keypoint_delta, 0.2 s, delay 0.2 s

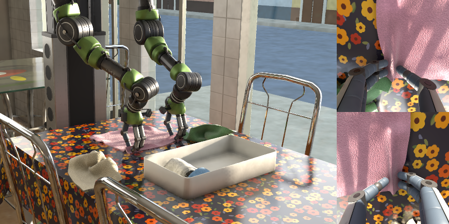R -123 593 1701, 0 100 0, 68 0 -73, 18, tips 0 -17 145, 12 18 146, -12 18 146. L 35 593 1844, 1 100 0, -68 0 74, 17, tips 0 16 145, 12 -19 146, -12 -17 146. Base. Camera 1391, 0 26 97, 100 -2 0

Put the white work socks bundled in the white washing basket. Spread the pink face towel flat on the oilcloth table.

R498502501509499492493499509t500506500i500494500m500494500 L499502501508501492491501511t500492500i500506500m500506500 B500500500
